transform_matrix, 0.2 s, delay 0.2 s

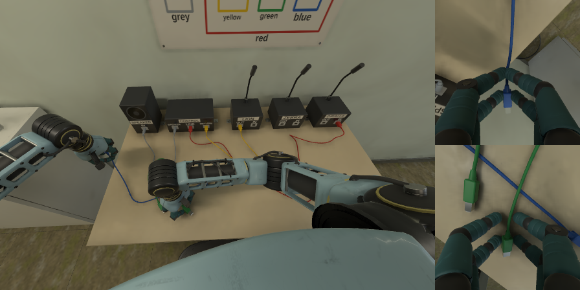R 297 58 15, -1 1 -100, 63 -78 -1, 14, tips 19 -15 131, 19 15 131, -19 16 131, -19 -16 131. L 537 281 72, 30 3 -95, -36 93 -8, 0, tips 18 2 130, 19 -7 131, -19 -11 130, -19 11 131. Base. Head -17 55. Camera 122 -19 581, 55 -17 -82, -29 -96 0
right matrix: 0.779 0.627 -0.008 0.297 0.627 -0.779 0.011 0.058 0.000 -0.013 -1.000 0.015; gripper: 0.014; thumb: 0.019 -0.015 0.131; index: 0.019 0.015 0.131; middle: -0.019 0.016 0.131; ring: -0.019 -0.016 0.131
left matrix: -0.884 -0.359 0.301 0.537 -0.367 0.930 0.030 0.281 -0.291 -0.084 -0.953 0.072; gripper: 0.000; thumb: 0.018 0.002 0.130; index: 0.019 -0.007 0.131; middle: -0.019 -0.011 0.130; ring: -0.019 0.011 0.131
base: 0.000 0.000 0.000
head: -0.298 0.961

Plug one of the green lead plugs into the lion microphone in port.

right matrix: 0.779 0.627 -0.008 0.297 0.627 -0.779 0.008 0.058 -0.001 -0.012 -1.000 0.016; gripper: 0.004; thumb: 0.019 -0.010 0.131; index: 0.019 0.010 0.131; middle: -0.019 0.012 0.131; ring: -0.019 -0.013 0.131
left thumb: 0.018 -0.026 0.110; index: 0.019 0.035 0.095; middle: -0.019 0.029 0.099; ring: -0.019 -0.030 0.099
